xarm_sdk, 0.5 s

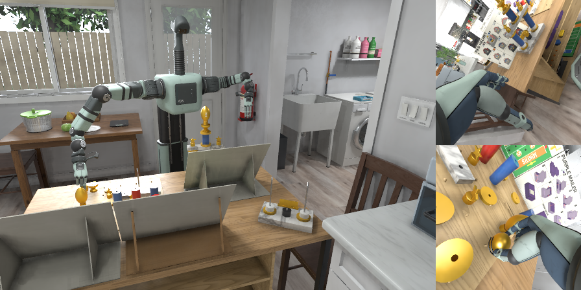R 299 -655 851, -2 -11 -99, 99 -11 -1, 18, tips 13 18 104, 14 60 105, 5 37 57, -8 34 51. L 217 399 1049, 1 1 -100, -77 64 0, 81, tips 13 10 103, 18 -89 104, 3 -90 105, -11 -90 102. Base. Camera 1649 -782 1507, -78 52 -34, 55 83 1
right.set_servo_cartesian([298.5, -654.7, 850.5, -179.4, 6.6, 83.8])
right.set_gripper_position(190)
right.move_thumb(12.7, 17.7, 104.5)
right.move_index(13.8, 59.7, 105.1)
right.move_middle(5.2, 36.8, 56.6)
right.move_ring(-8.1, 33.8, 50.8)
left.set_servo_cartesian([217.0, 398.9, 1048.6, 179.8, 0.7, -129.6])
left.set_gripper_position(850)
left.move_thumb(12.6, 10.3, 103.3)
left.move_index(17.7, -89.0, 104.3)
left.move_middle(3.4, -89.5, 105.3)
left.move_ring(-10.6, -90.1, 102.1)
base.move(0.0, 0.0, 0.0)

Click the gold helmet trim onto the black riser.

right.set_servo_cartesian([323.6, -654.3, 969.6, -179.4, 6.6, 71.0])
right.set_gripper_position(34)
right.move_thumb(17.4, 51.5, 91.3)
right.move_index(17.9, 27.6, 91.2)
right.move_middle(5.2, 37.3, 53.4)
right.move_ring(-8.1, 34.4, 48.3)
left.set_servo_cartesian([217.2, 399.9, 1048.2, 179.8, 0.7, -129.6])
